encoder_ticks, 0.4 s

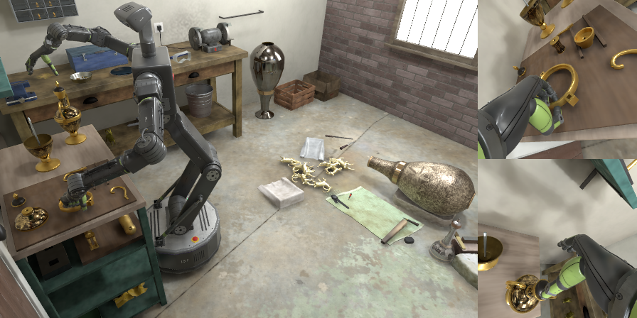R joints 104 43 -78 104 67 -91 63, 537 -178 1207, 9 -1 -100, 99 -10 9, 96, tips 15 -12 123, 21 106 124, 4 106 125, -13 107 122, -28 104 102. L joints -4 75 -18 90 110 -48 -67, 378 430 834, 0 0 -100, -61 79 0, 0, tips 16 -35 106, 19 -55 108, 6 -45 63, -10 -42 56, -22 -41 51. Torso joints 472. Base. Camera -20 1547 1785, -19 -79 -58, -97 24 0
3236,2541,1163,3231,2808,1012,2766,96,15,-12,123,21,106,124,4,106,125,-13,107,122,-28,104,102,1999,2904,1848,3075,3304,1501,1280,0,16,-35,106,19,-55,108,6,-45,63,-10,-42,56,-22,-41,51,472,0,0,2048

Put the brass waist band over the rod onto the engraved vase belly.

3235,2542,1163,3232,2809,1012,2766,96,15,-12,123,21,106,124,4,106,125,-13,107,122,-28,104,102,1994,2924,1857,3103,3310,1514,1315,0,21,-58,91,24,-33,91,6,-45,62,-10,-43,56,-22,-42,50,472,0,0,2048
